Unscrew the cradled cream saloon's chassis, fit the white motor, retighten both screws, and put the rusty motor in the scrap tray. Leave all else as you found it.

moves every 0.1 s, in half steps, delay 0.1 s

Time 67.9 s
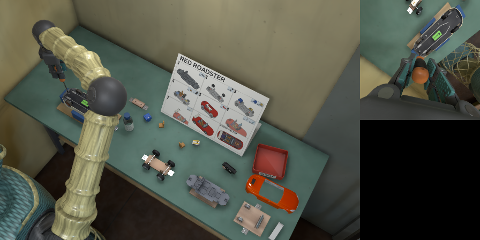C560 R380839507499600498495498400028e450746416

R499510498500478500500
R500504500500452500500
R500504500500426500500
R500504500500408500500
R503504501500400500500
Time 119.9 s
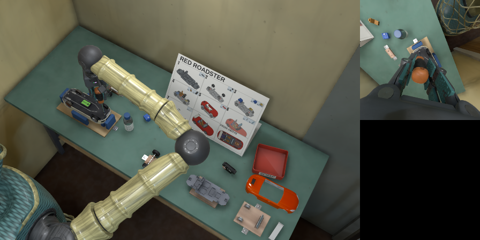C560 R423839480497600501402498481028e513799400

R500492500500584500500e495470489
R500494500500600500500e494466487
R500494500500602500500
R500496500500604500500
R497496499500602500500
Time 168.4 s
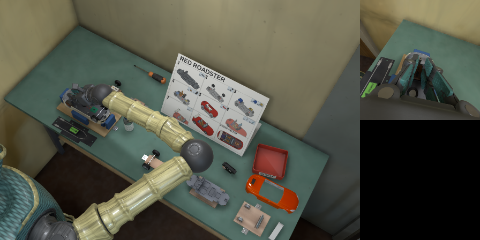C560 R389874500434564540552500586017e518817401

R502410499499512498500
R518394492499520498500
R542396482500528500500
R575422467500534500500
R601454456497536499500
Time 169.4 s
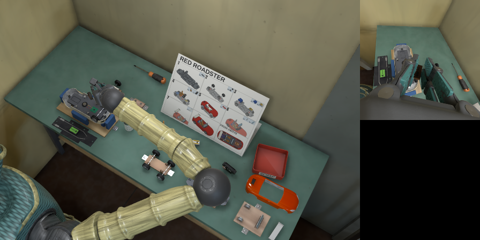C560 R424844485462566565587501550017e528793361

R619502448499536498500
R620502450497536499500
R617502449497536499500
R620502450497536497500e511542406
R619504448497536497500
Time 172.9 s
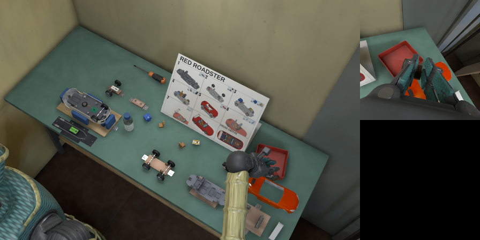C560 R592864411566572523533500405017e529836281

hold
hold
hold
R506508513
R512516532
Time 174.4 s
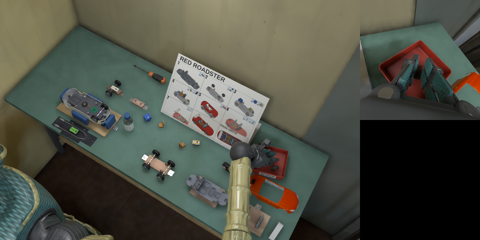C560 R599886430566572522532500405017e535827301

hold
hold
R500506500501500502510
R500506500501500502509
R500504500
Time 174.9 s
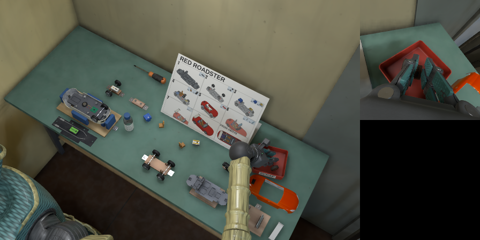C560 R599886430566571522532499405018e535827301

hold
hold
hold
hold
hold
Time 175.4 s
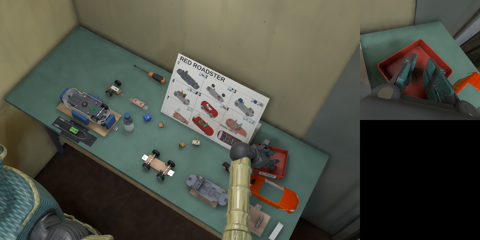C560 R599887430566572522532500405026e535827301

hold
hold
hold
R500498500
R502498499
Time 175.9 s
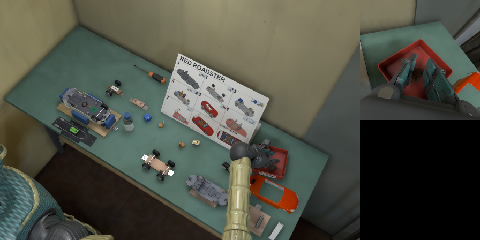C560 R599887430566572522532500405026e535827301

hold
R499500498
hold
hold
R488484497
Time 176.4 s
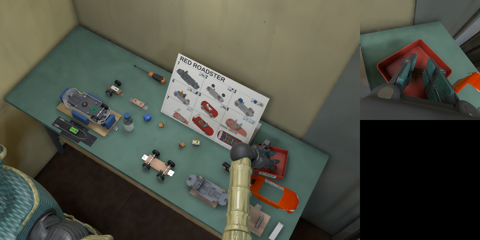C560 R600887430566572523532500405026e535827301

R475466493
R463440490
R451422489500494500500
R429418492500478500500
R408428499500464500506
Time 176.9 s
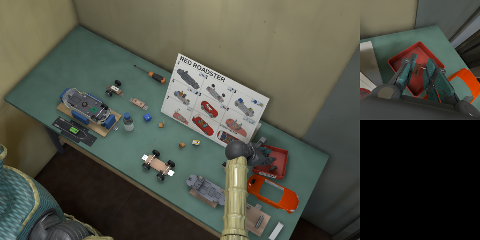C560 R592876428565572524534500406026e534828296

R395450520500456500500
R390472544500454500500
R391486561498456501500
R389488566498458501500
R390490568500458500500
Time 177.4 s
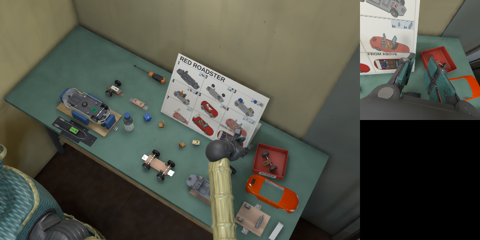C560 R565864435552572546567500426032e532830289

R389492570501458502500
R391494570501460502500
R391492570500460500500e511476545
R391492570500458500500
R391496570501458502500
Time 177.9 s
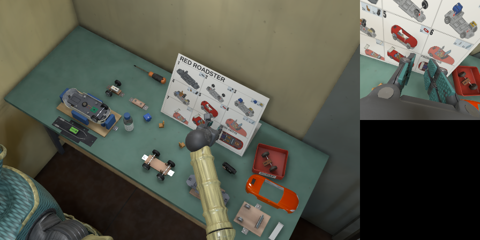C560 R536861454532572562589499455032e534823299

R391494570501460502500
R391494570501460502500
R391494570501460502500
R391494570502460499500
R393494569502458499500e501472582
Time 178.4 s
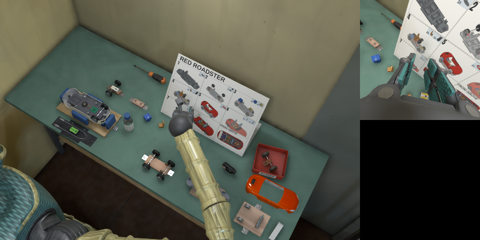C560 R506860472506572569600500491032e536812317

R390496568501458502500e499478588
R392500567501458502500
R393502569500458500500
R392506571500456500500
R392510571501454502500
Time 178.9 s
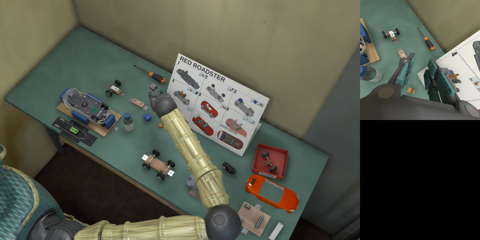C560 R477859490480572566596500529032e535805342

R395516570501452502500e485520611
R398520571503452501500e481536617
R399526573503450501500e477550621
R400532570501450502500
R412544563501456502500
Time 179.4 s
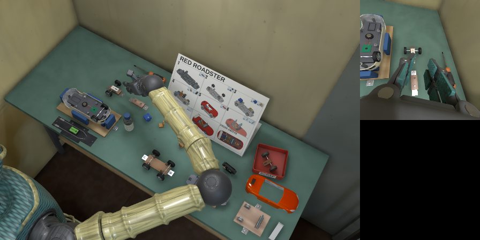C560 R449864510453572551573500568032e530810373

R428552551501464502500
R456552530502478499500
R481546512502490499500
R495524502
hold
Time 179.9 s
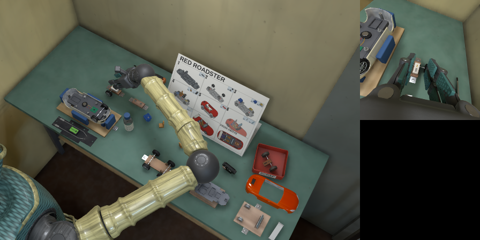C560 R433876521441572536551500586032e523823394

hold
hold
R493510503
R484524507500502500500
R479534511
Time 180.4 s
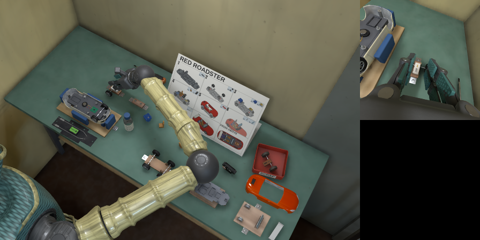C560 R432878521440572536551500586032e523824395

R482536510500502500500
R487534506500502500500
R495526502
R498512501
hold
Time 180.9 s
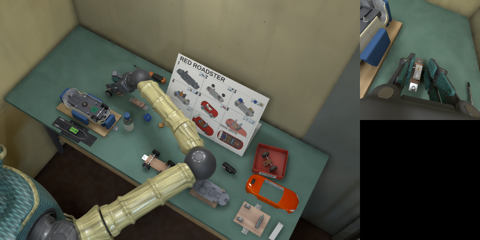C560 R429887523441572537553500585032e521827398

hold
R500500500500500500468
R500500500
hold
hold
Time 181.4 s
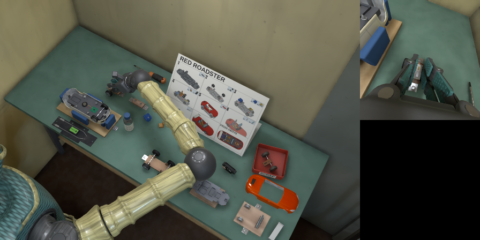C560 R429888523441572537553500585017e521827398

hold
hold
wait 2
R497478499
R497452499
R490418493
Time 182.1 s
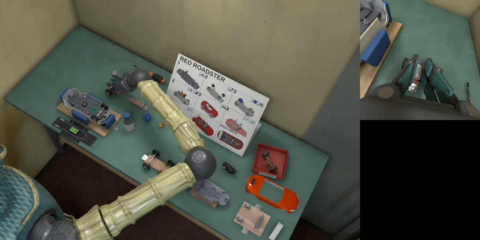C560 R429884523441572537553500585017e521827398

R478398484
R452402466
R427422447500498500500
R408454435
R400482430
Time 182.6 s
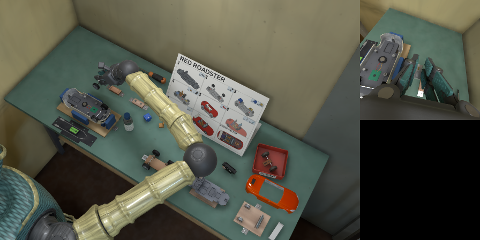C560 R416861514441572537553499585017e520812395

R400500430498498501500
R408510435498496501500
R435522452
R465528474
R487520490
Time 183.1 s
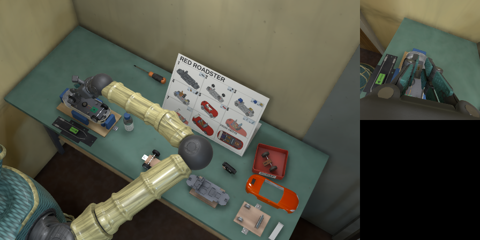C560 R394863498441572536551500586017e516802397

hold
R498500501
hold
R500500500
hold
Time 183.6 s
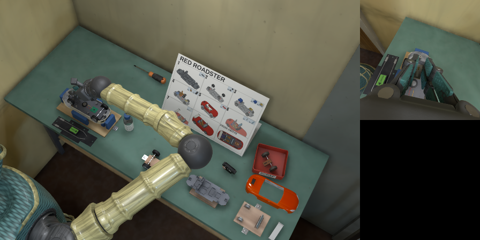C560 R393865498440572535551500586017e516802398

hold
R500500500
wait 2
R488516507
R477530517500502500500
R476534519
R485530511502502499500
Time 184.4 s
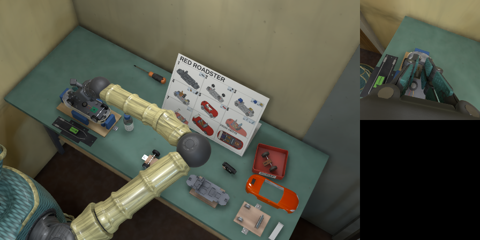C560 R391869499440572536552500586017e514803401

R495526502
R498522501e496500506
R500512500e497498503
hold
hold
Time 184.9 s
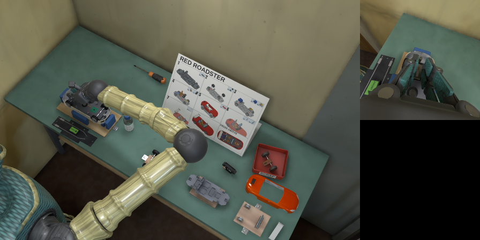C560 R388874501440571537552499585017e512803405

R503506501
R503506501499500498510
R503506501499500498508
R500502500500500500500
hold
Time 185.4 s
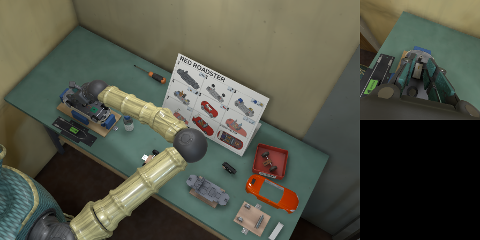C560 R389876501441572536552500585025e512803405

hold
hold
R500480500
R499460494501500502519
R502444464502500504500
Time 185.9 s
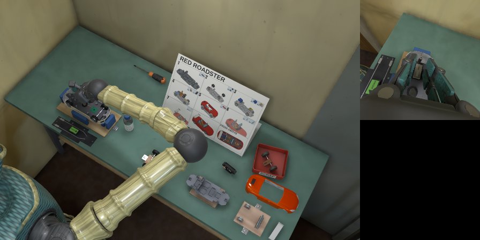C560 R389872501441572536552500585025e512803404

R503440433504498505500
R504460404505498507500
R502492390504498509500
R503526396503498507500
R503548411502498505500
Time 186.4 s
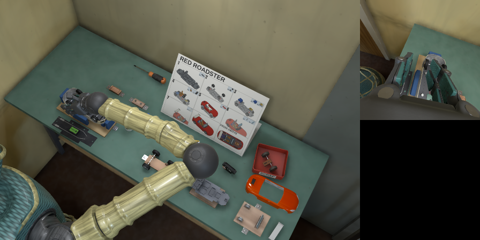C560 R390864478436566539552500586044e520798388

R500568441502498504500
R499578468501498502500
R501570487
R500550496
R499524498
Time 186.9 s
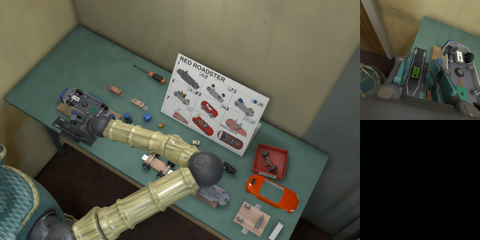C560 R390881467434564539551500586044e524803383

hold
R498500501500500500500
hold
hold
hold
hold
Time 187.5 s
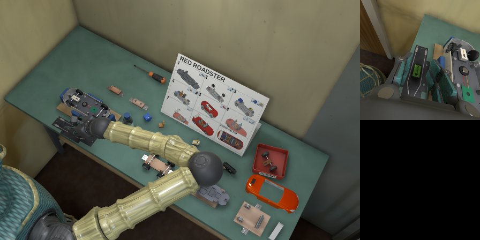C560 R390883467434564539551500586044e524805384

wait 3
R486516508
R476530515
R480536513
R492532506
R498518501
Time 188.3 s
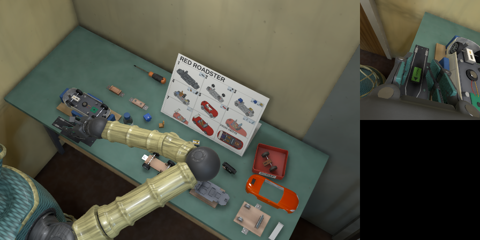C560 R387888469434564539551500586044e522808390

hold
hold
R499500498500500500460
R499500498500500500460
R498500501500500500460
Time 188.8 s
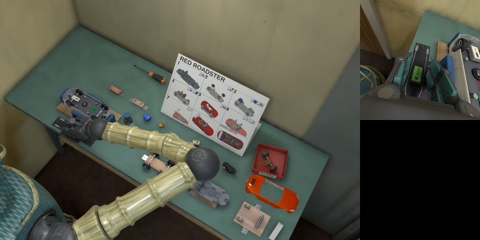C560 R386891469434564539551500586041e522811391

hold
R500500500
hold
hold
hold
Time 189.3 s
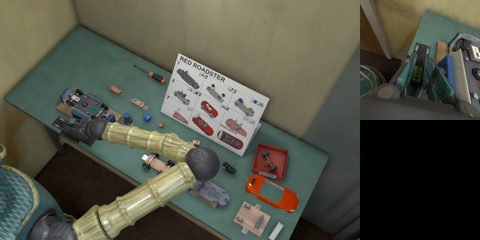C560 R386891469434564539551500586026e522811391

R500476500
R500450500e496458486
R502420505e494440476
R507400516e497438469
R520404537500502500500e501466473
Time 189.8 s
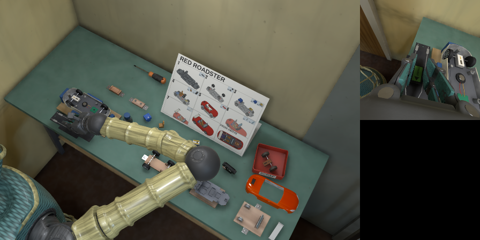C560 R387878470434564539551500586026e522803388

R535422559500504500500
R549456581
R553486591501504502500
R541512574
R527520547
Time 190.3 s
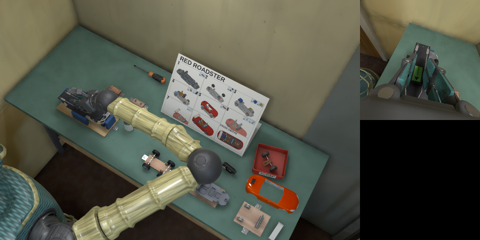C560 R398864489435564541553500585026e523803386

R511516521
R502506505
hold
hold
R500508500
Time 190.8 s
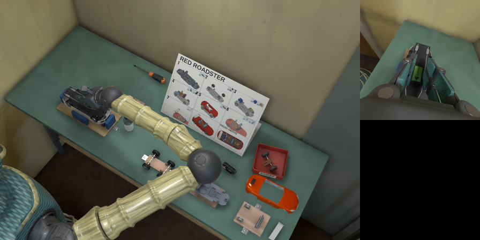C560 R400867493435564541554500584026e523808388

R502516499
R500518500
R500516500
R499516498
R499514498
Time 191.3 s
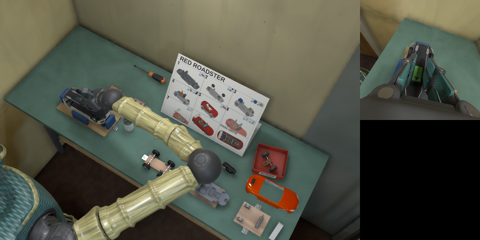C560 R401871493435564541554500584026e523809388

R500508500
hold
hold
hold
R500500500500502500510
R500500500500500500509
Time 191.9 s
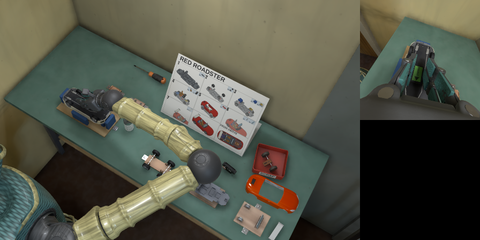C560 R401872493435564541554500584026e523810388

hold
hold
hold
hold
R503482501494502492500
R513466501488502483483
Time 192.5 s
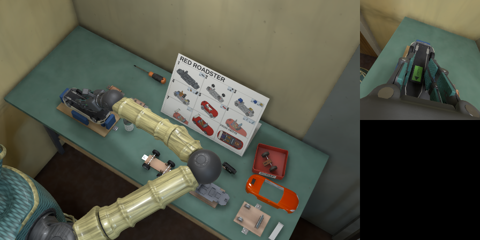C560 R401872493436565541554500584035e524810388

R548468505482500473500
R587480510478500464500
R611492515475500463500
R616500515476500465500
R617504514478500464500
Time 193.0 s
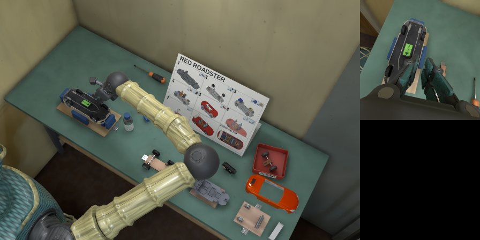C560 R421866495457586527554500584018e520797387

R619504513477500462500
R617512514477500462500
R614522516478500464500
R601538512480500469500
R583550510484500474500
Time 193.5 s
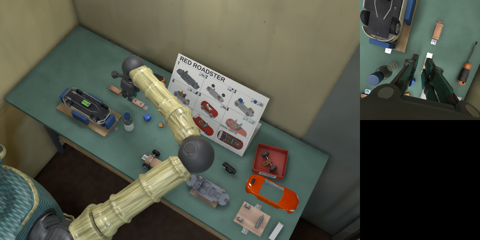C560 R453870499487599508554500584018e516789389

R560564507489500479500
R539570505494500485500
R520564502497500493500
R507548501498500496500
R501524502
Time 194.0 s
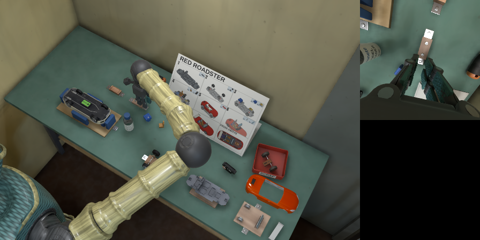C560 R465886500499600500554500584018e514792395

hold
hold
hold
R493510503
R489520505
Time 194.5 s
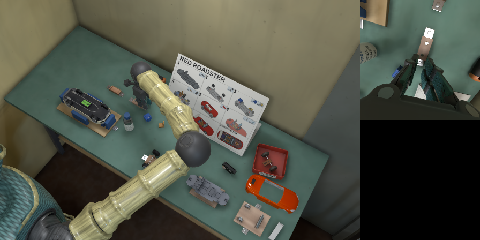C560 R465888500500600500554500584018e514793396

R493524505
R499520503
R500510500
hold
hold
hold
